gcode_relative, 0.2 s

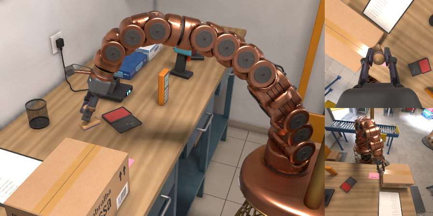R 660 335 265, 33 27 -90, 62 -78 0, 29. Camera 102 1140 910, 30 -78 -55, -93 -37 2

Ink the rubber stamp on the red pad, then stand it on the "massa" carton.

G91 G1 X-12.1 Y47.6 Z0.7 A-0.2 B0.1 C1.2 S0.2
